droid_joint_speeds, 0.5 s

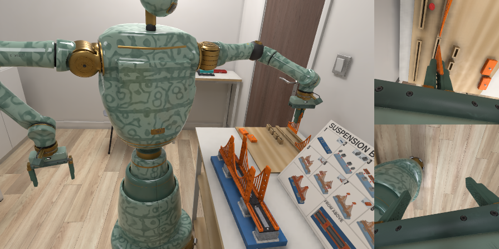R joints -6 100 -58 137 41 -47 85, 152 -398 790, 0 0 -100, 0 -100 0, 110. L joints 86 107 -99 84 120 -84 -19, 238 689 917, 0 0 -100, -33 -95 0, 4. Torso joints 327. Base. Camera 965 -249 1376, -81 38 -44, 40 92 5

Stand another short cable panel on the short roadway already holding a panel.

[0.00, 0.00, 0.00, 0.00, 0.00, 0.00, 0.00, 0.00, -0.02, 0.03, 0.04, 0.12, -0.02, -0.01, 0.10, 0.95, 0.000, 0.000, 0.000, 0.000]
